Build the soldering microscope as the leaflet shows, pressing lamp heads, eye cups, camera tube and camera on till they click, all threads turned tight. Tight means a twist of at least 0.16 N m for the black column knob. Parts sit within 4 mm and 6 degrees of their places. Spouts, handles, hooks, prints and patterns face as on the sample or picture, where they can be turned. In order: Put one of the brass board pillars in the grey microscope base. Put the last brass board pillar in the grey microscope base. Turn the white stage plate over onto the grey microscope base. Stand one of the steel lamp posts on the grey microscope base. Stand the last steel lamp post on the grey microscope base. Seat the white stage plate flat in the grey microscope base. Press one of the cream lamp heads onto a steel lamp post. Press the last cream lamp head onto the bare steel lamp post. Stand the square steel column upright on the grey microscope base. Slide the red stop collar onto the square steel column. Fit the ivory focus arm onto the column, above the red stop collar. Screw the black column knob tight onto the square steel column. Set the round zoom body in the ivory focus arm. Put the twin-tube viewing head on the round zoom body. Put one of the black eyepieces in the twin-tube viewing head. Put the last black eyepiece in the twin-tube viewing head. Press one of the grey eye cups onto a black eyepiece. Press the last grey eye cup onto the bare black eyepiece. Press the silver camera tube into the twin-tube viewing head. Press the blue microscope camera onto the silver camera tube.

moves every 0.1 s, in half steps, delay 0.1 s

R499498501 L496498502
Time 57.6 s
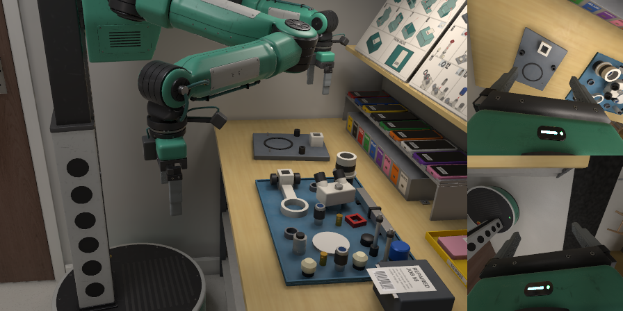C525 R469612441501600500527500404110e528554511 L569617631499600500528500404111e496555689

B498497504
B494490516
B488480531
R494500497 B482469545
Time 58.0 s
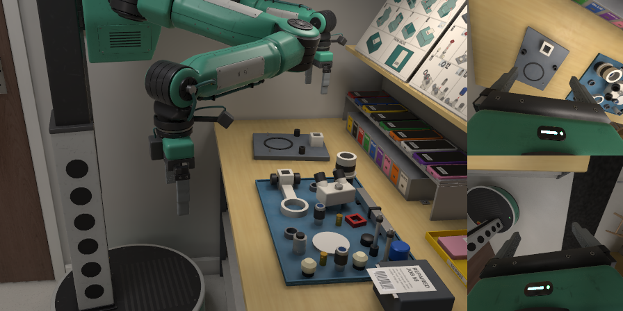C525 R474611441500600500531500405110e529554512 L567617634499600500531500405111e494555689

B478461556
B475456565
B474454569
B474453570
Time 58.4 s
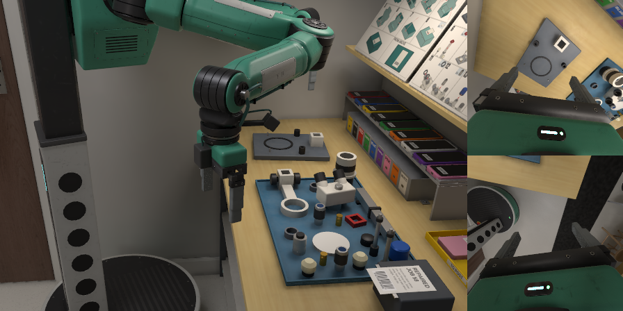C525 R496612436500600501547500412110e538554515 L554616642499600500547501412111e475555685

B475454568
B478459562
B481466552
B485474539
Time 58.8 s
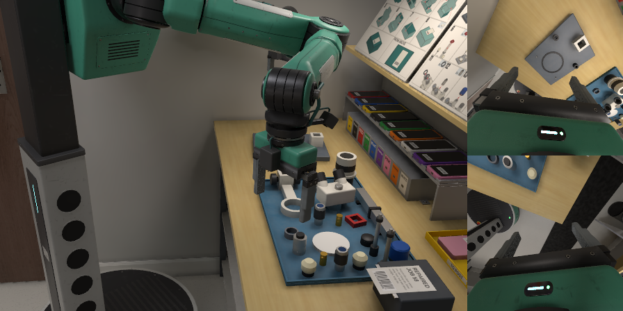C525 R523612436500600501563501423110e548554523 L539617650499600500564500423111e452555676

B490484524
hold
hold
L497498503
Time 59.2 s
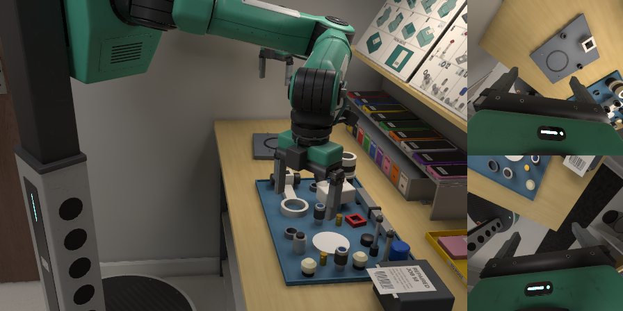C525 R531612437500600501568501427110e552554527 L534617651499600500568500427111e443555671

hold
hold
hold
hold
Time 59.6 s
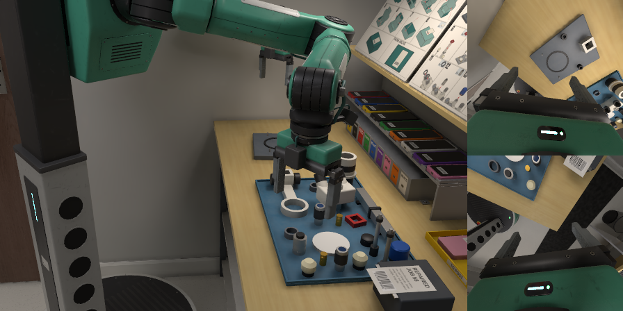C525 R531612438500600501568500426110e552554526 L534617652499600500568500427111e443555671

hold
hold
hold
hold
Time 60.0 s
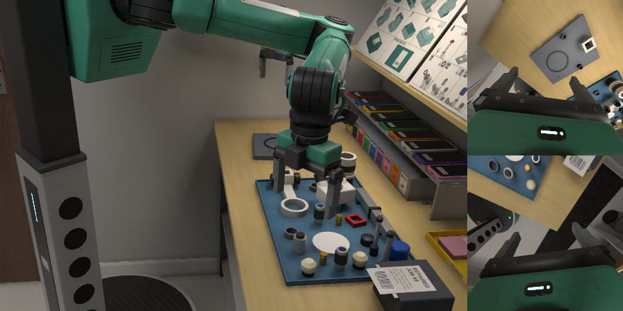C525 R531612438500600501568500426110e552554526 L534617652499600500568500427111e443555671

R496498496
R493498493499502501500
R490496490496502504500
R485494486493504507500e494518506
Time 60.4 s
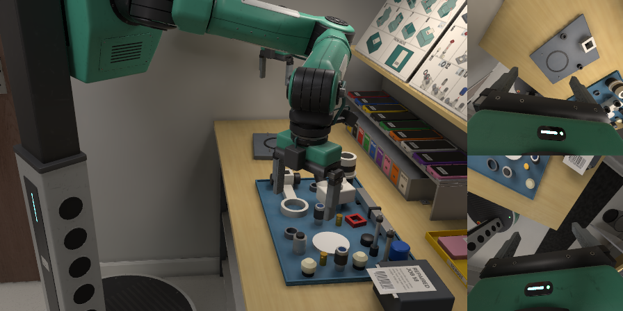C525 R530612437499600500567501426110e552554526 L534617652499600500568500427111e443555671

R481492479492504509500e493528504
R478490474489506512500e492530500
R476488467486508512500e492532500
R474484464483508515500e489536497
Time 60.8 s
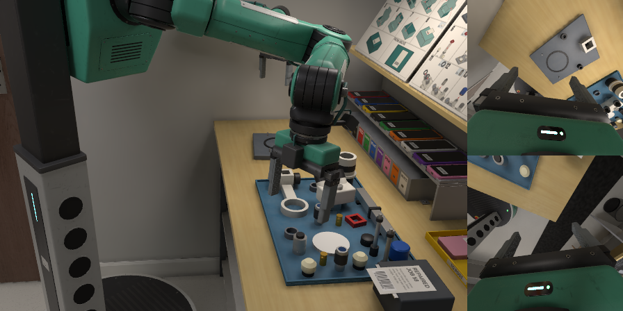C525 R527610432491599493564500423110e550559525 L534617652499600500568500427111e443555671

R469480460482508516500e487540496
R468478456479510516500e484544493
R466474451476512519500e481550491
R466468449472512521500e477554489
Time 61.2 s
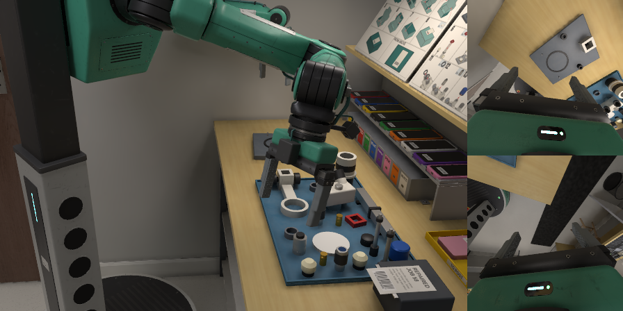C525 R521606423478595480559496419110e548568523 L534617652499600500568500427111e443554671

R466460446471510522500e474556487
R465454444468510522500e471558481
R465450444465512522500e468560478
R470444444461512521500e464562477
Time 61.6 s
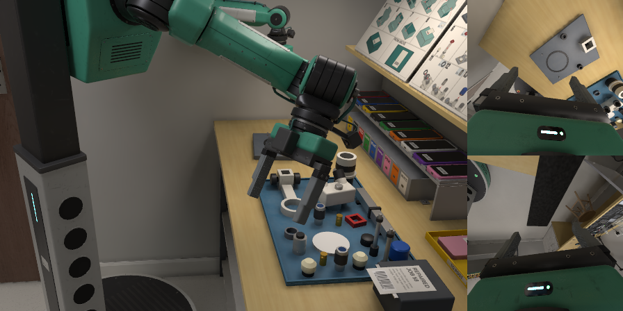C525 R514598411461584462553487416110e543579519 L534617652499600500568500427111e443554671

R473436444458510524500e458562471
R474428446455510524500e454562467
R479424450454508522500e450562463
R486418454451506523500e447560460
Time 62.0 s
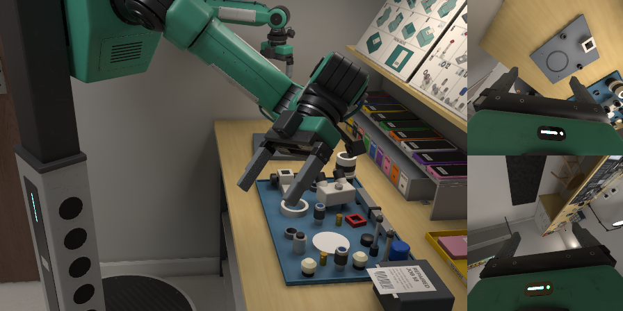C525 R508584399444560443550469419110e534592512 L534617652499600500568500427111e443554671

R493414458448504523500e442558456
R500412462448500523500e438554452
R508412469447498521500e434550448
R515408476445496523500e431546445
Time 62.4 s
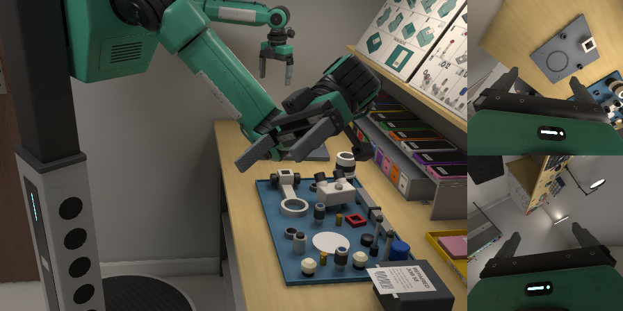C525 R508565390435524428555449434110e522605502 L534617652499600500568500427111e443555671

R522410482445492523500e428540443
R531414488445488523500e425534440
R538418495444486524500e423528436
R545426502447482524500e422520434
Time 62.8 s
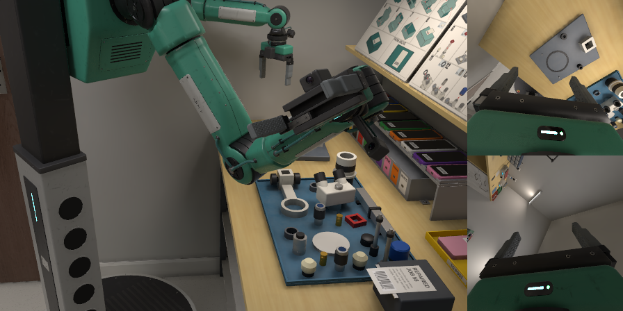C525 R515547386440481422569438462110e506613489 L534617652499600500568500427111e443554671

R552434506448478525500e420514433
R557442513451476528500e419506431
R560452518456476532500
R564464525459474538500
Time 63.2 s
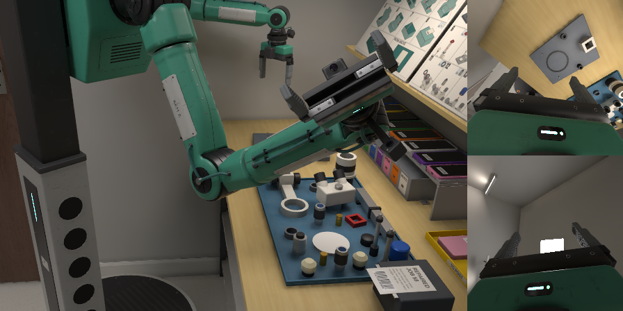C525 R527533388460442429584446497110e489616475 L534617652499600500568500427111e443555671

R567478531463472545500
R566494532467474549500
R563508532472476550500
R562520531473478552500
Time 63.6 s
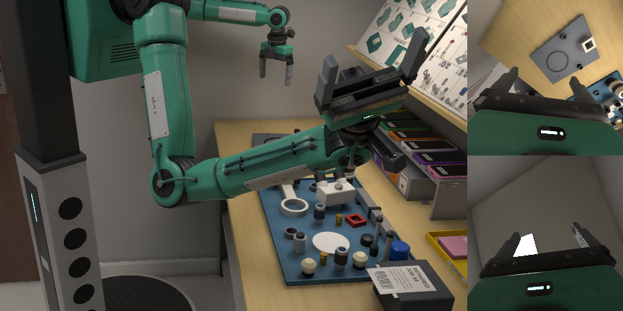C525 R542530394498417444594480526110e470615463 L534617652499600500568500427111e443555671

R554530527476480552500
R547542526479480551500
R540550522481482549500
R532556516483484547500e428456459
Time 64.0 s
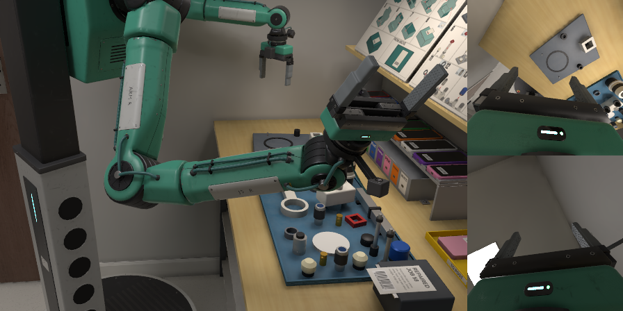C525 R555538400538416461589522540110e450609452 L534617652499600500568500427111e443555671

R524562512484486549500e433454464
R514564508487488546500e435452466
R507564504488490544500e440448468
R500564500490492543500e444448472
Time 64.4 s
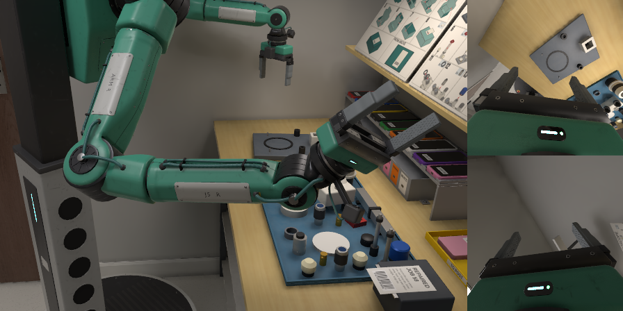C525 R560552403568432475571555544110e435599444 L534617652499600500568500427111e443555671

R494562494491494538500
R488558492492496537500
R483556489492498534500
R480550486494498530500e464456485
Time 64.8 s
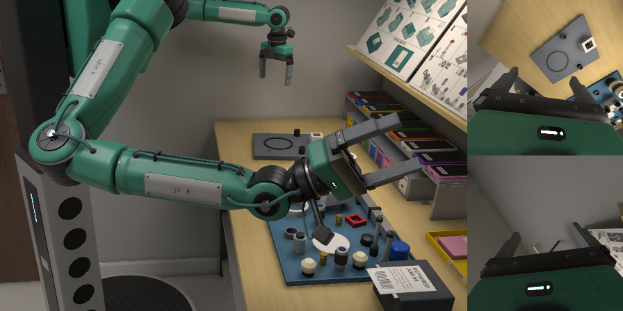C525 R559566401587453482550576543110e423587438 L534617652499600500568500427111e444555671

R480544486495500528500
R478538488495500526500
R478534488496500521500
R478528488496500518500
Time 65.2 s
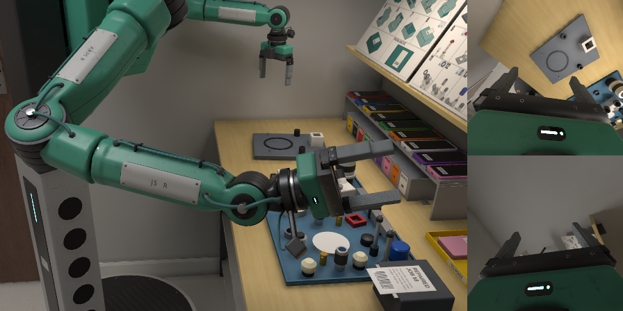C525 R555576399594471484533586540110e416578435 L534617652499600500568500427111e444555671

R480522489498502517500
R484518491499502513500e490486499
R487512493497500509500e496492499
R490506496e497492497
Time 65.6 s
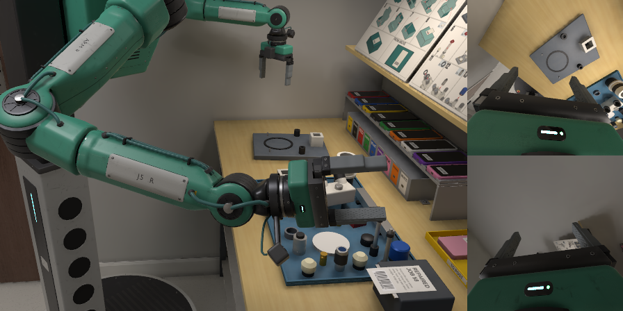C525 R552581396597482483524590538110e412572434 L534617652499600500568500427111e444555671

R494500497500500503500
R497498500
hold
hold
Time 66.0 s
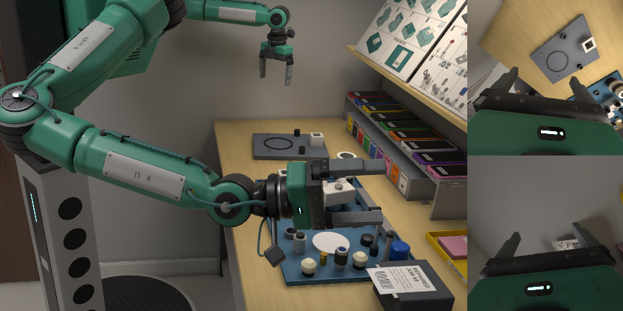C525 R551582396597484484521590538110e411570434 L534617652499600500568500427111e444555671

hold
hold
hold
R493496499
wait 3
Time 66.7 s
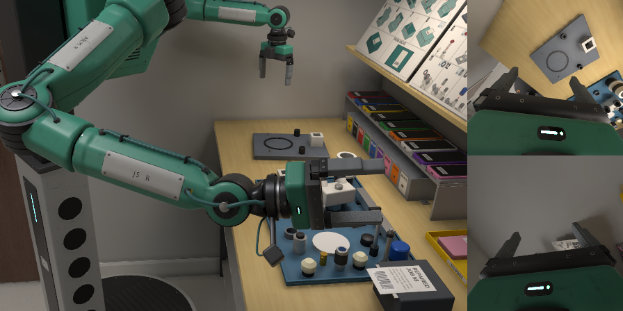C525 R551582396597484483522590538110e411570434 L534617652499600500568500427111e444555671

R512514511496500507500e510518504 L485504483
R529534525493498516500e520526502 L472512463
R546556541489496529500e532518492 L456520442
R557574554484492537500e543506483 L440526427
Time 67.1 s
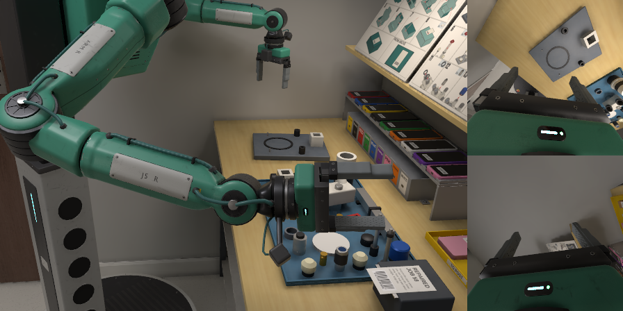C525 R555587399598491485513593535110e413573434 L530619646499600500568500427111e442556672

R558584566480488542500e552494475 L430530420
R553588575477486544460 L423534419
R545586581476482546460 L419536423
R536582584474478545460 L416536426
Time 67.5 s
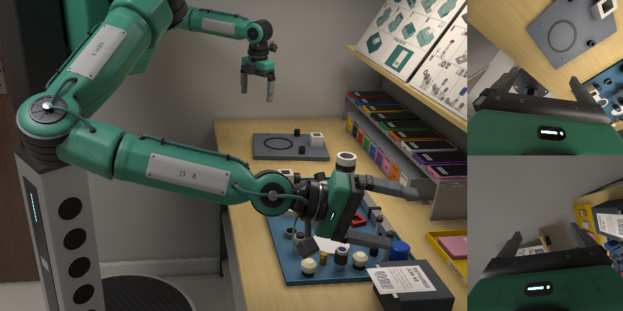C525 R568606414598521493481596519093e423573430 L516626629500600500568500427111e436563675

R523580583474474545460e567466467 L413540432e475532506
R515574580473470543463e564476476 L412542436
R505568582473468540500e563480480 L408546440
R498562578474466539500e563482483 L409548444
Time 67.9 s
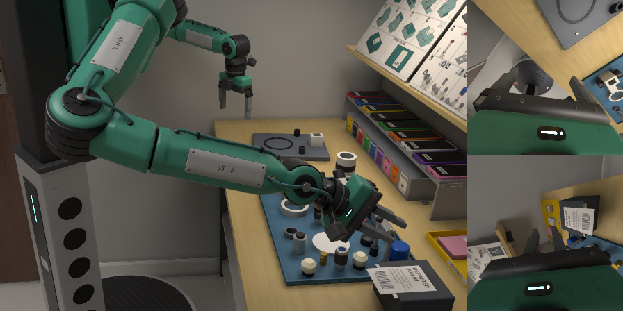C525 R574623432586551504449586493027e436567423 L497635614500600500568500427111e430570677

R491558574474464539500e562486487 L410554450
R485552571474464536500e558496494 L410560456
R476548566474462536500e550508500 L410568461
R472542559475462535500e544520506 L414572468
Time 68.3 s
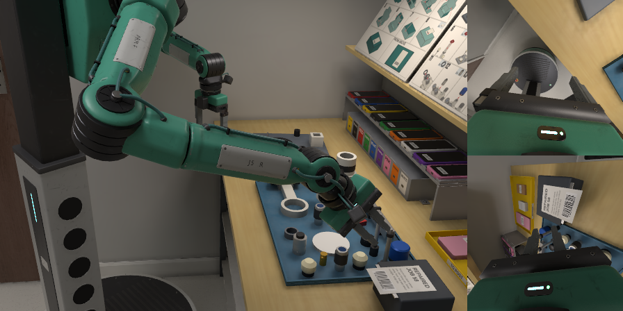C525 R572636448566574512434565461027e448566421 L478648604500600500568500427111e423580677

R468534555477460533500e537528510 L417578474
R465530552477458533500e534532513 L422582481
R460526545477458533500e534536516 L427590486
R459520538478458532500e532538519 L433594492
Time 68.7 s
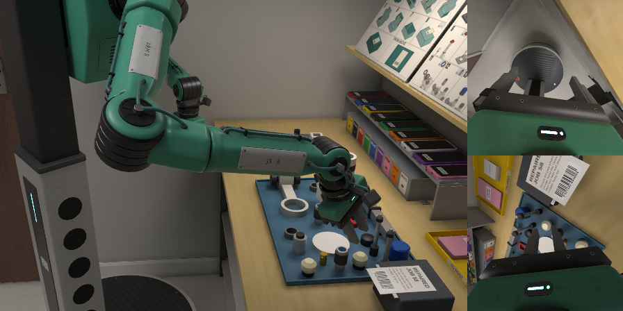C525 R565645460541590513438538432027e456571423 L461665598500600500568500427111e413590675

R456516532478456532500e527538520 L439600500
R453510530478456532500e530532520 L446602504
R453506524481456532500e533522515 L452604510
R455506518482458530500e537508508 L459606514
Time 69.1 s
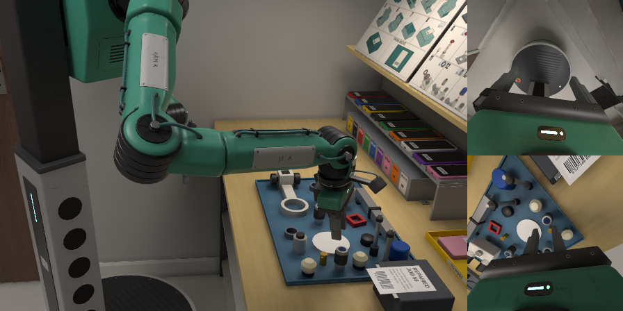C525 R556648467515599507458513410027e462579427 L448688598499600500568501427111e404599672

R466520512486470523500e533500503 L468604516
R480540506493484513500 L475596518
R490548502497494506500 L483572515
R496544499 L488548510
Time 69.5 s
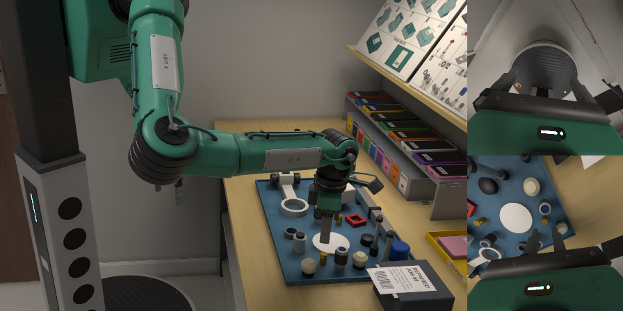C525 R550655469500600500476500403027e468580429 L442710602499600500568501427111e397606668

R497524500 L493522504
R497508500 L497506503
hold
hold
hold
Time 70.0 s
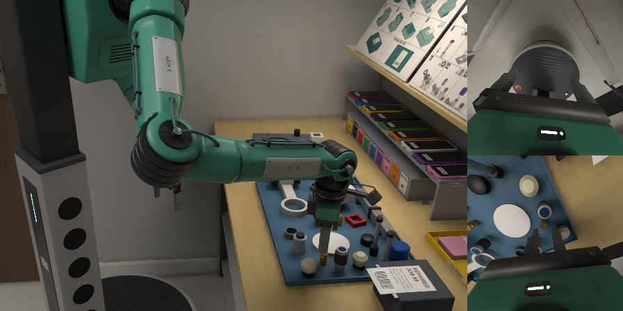C525 R550660469500600500476500403027e469582430 L441714603499600500568501427111e396608666

hold
L497498500
hold
L497498500
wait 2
R500518500
R504536501
R501542501
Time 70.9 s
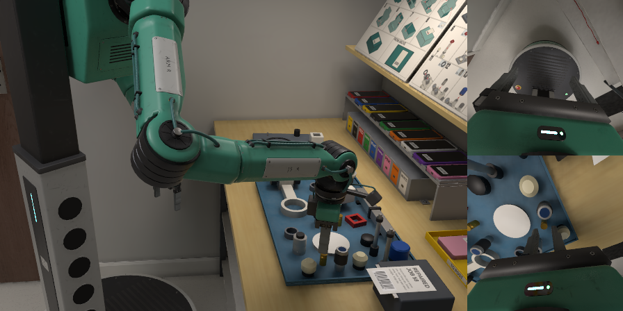C525 R550661469500600500476500403027e469583430 L441714603499600500568501427111e395608666

R500536500
R497522500
hold
hold
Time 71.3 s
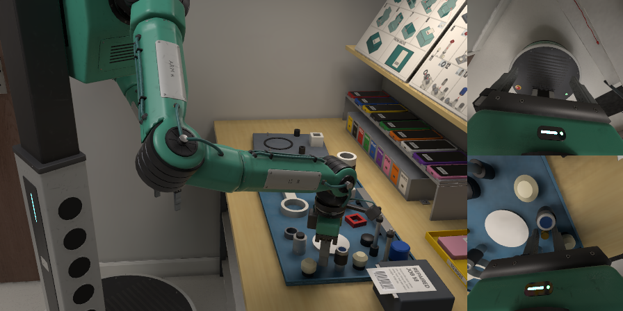C525 R551669469500600500476500403027e470586432 L441714603499600500568501427111e395608666

R497496500500500500473
hold
hold
hold
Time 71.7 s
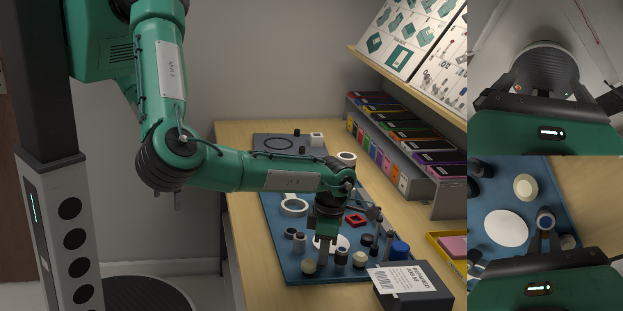C525 R551669469500600500476500403015e470586432 L441714603499600500568501427111e395608666

hold
hold
R499474501
R494452506
R485440527
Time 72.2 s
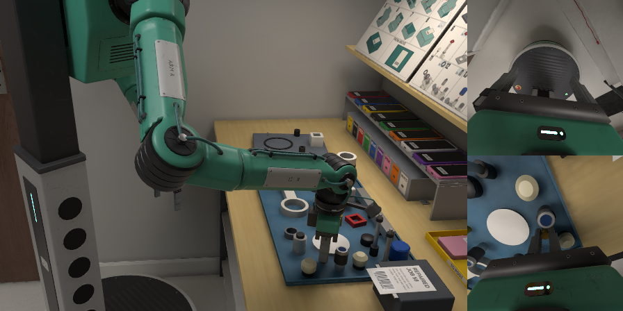C525 R551666469500600500476500403015e470585432 L441714603499600500568501427111e395608666

R473440554
R467448587500502500500
R463462611e523514514
R464472623500502500500e537522522
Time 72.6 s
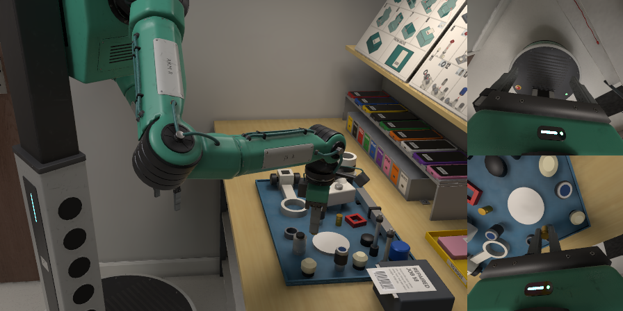C525 R546654484500600500475500403015e469584431 L441714603499600500568501427111e395608666

R467478625
R469482628501502501500
R472484628501504501500
R475486628
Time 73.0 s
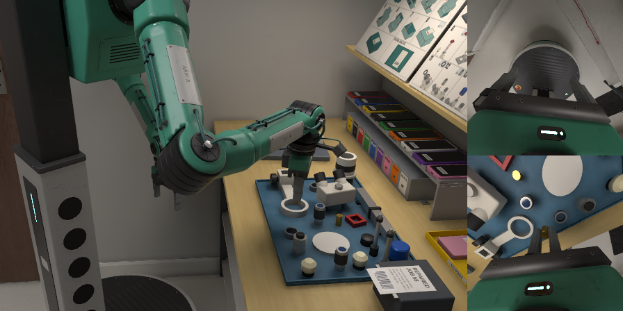C525 R539650511500600500473500404015e479591438 L441714603499600500568501427111e395608666

R477490629501502499500
R477490629501502499500
R477490629
R481492631501502501500
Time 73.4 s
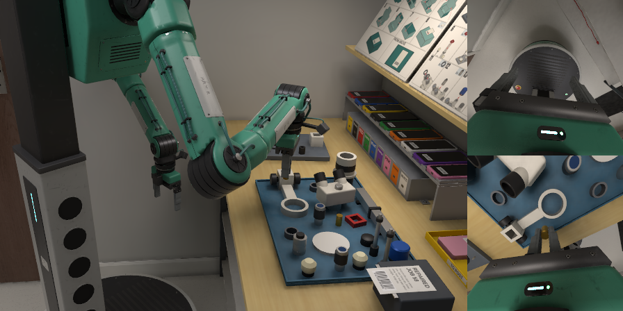C525 R534648540500600500472500404015e490603455 L441714603499600500568501427111e395608666

R482492632501504501500e551540612
R482492632e569514604
R484494628501502499500e558512607
R486496628e550510613
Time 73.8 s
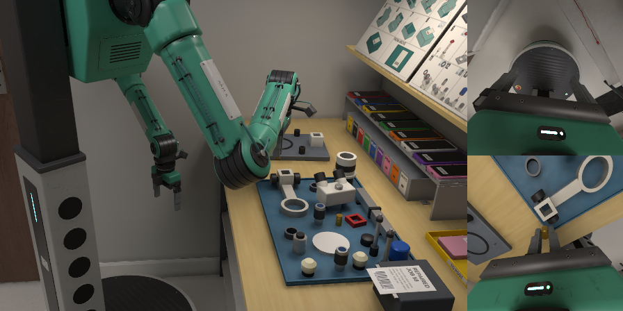C525 R531647568500600500470500405015e502612479 L441714603499600500568501427111e395608666

R487496631503502500500e540508621
R489496630501504501500e522508625
R489496630
R491498632501502499500
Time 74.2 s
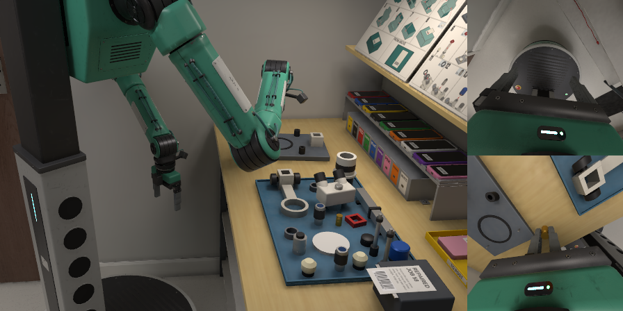C525 R529646597499600500468500405015e510614505 L441714603499600500568501427111e395608666

R492500630501502499500
R496502629501502499500
R501504630501502499500
R505510629501502499500
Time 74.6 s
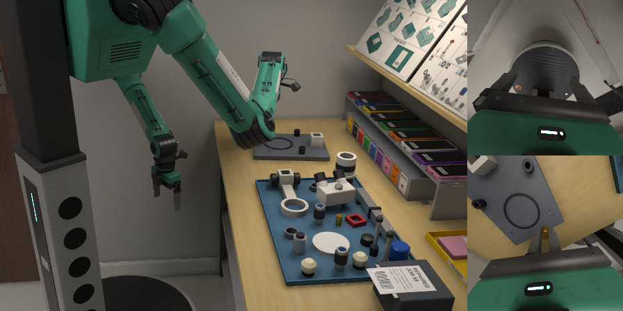C525 R528647626500600500466499406015e510613533 L441714603499600500568501427111e395608666

R506518622503502500500
R510530597503502500500
R510540568
R508548532
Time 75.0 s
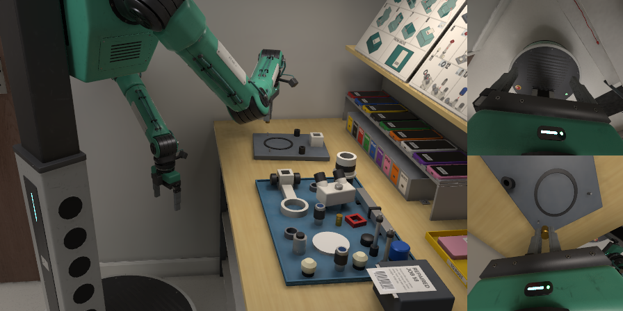C525 R530652650500600499465500406015e507605558 L441714603499600500568501427111e395608666

R503546508e496494513
R501530496
hold
R498502496
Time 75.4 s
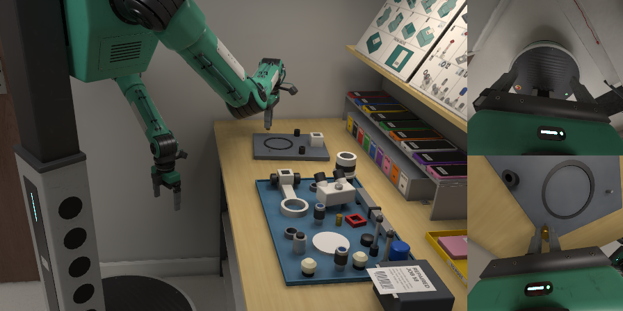C525 R531659653500600500465500406015e506603563 L441714603499600500568501427111e395608666

hold
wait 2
R500498497
R501498496
hold
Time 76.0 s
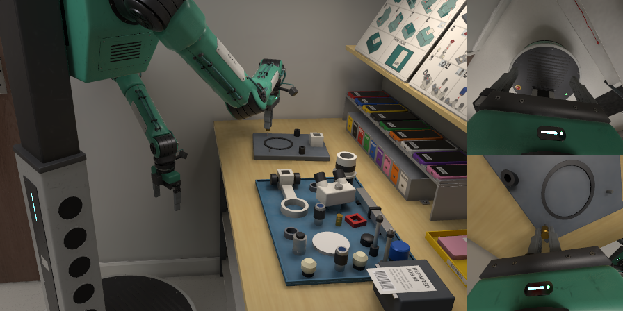C525 R531660653500600500465500406015e506603562 L441714603499600500568501427111e395608666

hold
hold
R499500499
R497502500
R496506499
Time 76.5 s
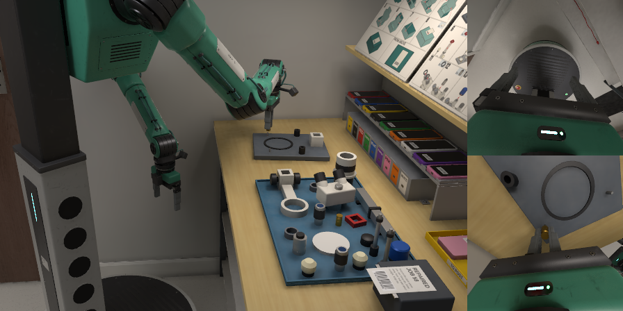C525 R531660653500600500465500406015e506603562 L441714603499600500568501427111e395608666

R497508497
R497510497
R499508499
R499508499
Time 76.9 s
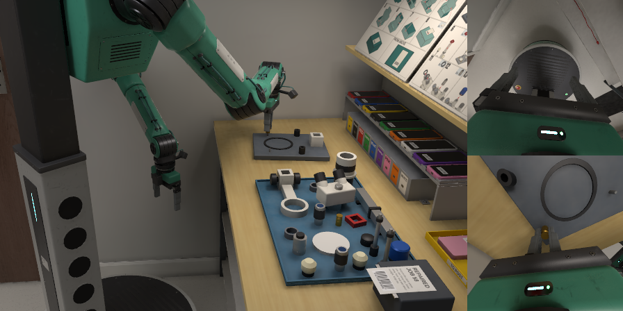C525 R531662653500600500465500406015e505603562 L441714603499600500568501427111e395608666

R500510497
R500510497
R500508497
R500508497
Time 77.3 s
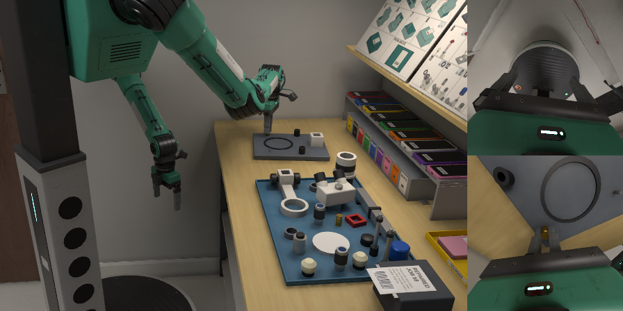C525 R531665653500600500465500406015e505604563 L441714603499600500568501427111e395608666

R500510497
R500512497
R500516497
R499500499
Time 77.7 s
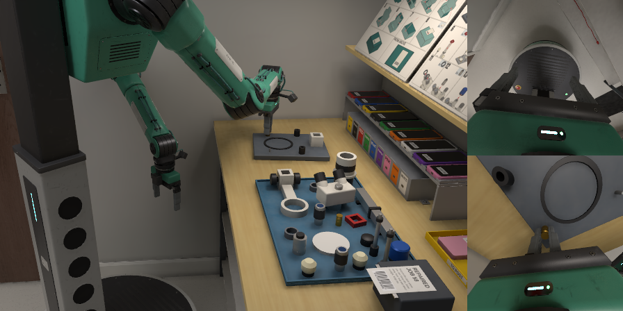C525 R531665653500600501465501406015e504603563 L441714603500600500568501427111e395608666

hold
hold
R500500497
hold
hold
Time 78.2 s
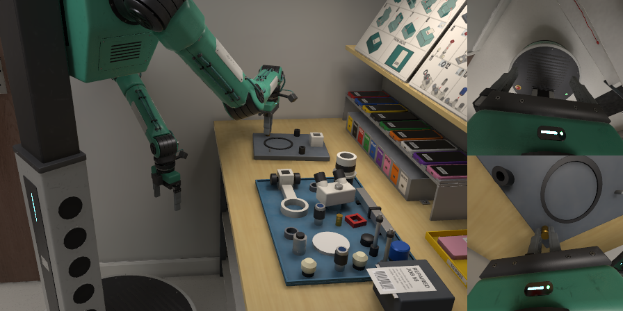C525 R531665653500600500465500406015e504604563 L441714603499600500568501427111e395608666

R500500497500500500512
hold
hold
hold
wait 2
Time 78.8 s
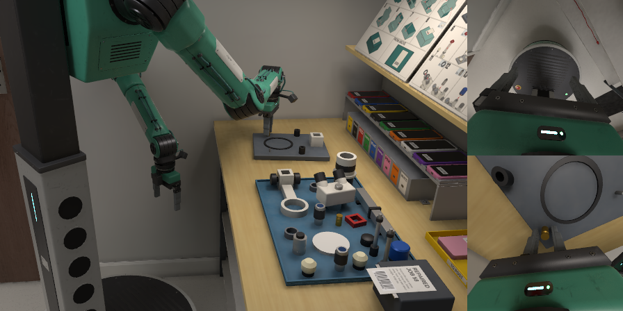C525 R531666653500600500465500406027e504604563 L441714603499600500568501427111e395608666

R499490499
R500472497
R501454490500500500509
R505444472
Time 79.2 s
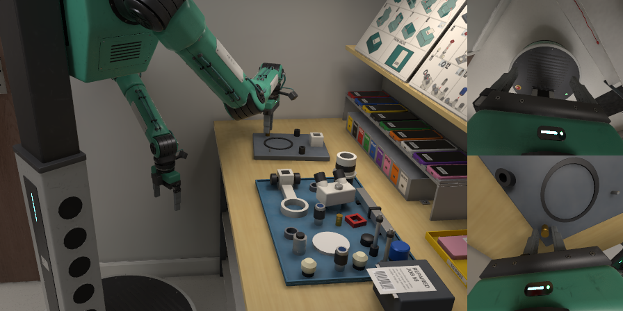C525 R531662653500600500465500406027e505604562 L441714603499600500568501427111e395608666

R513446446500498500500
R523452414500494500500
R528462392499492501500
R532470379499492501500e534516394
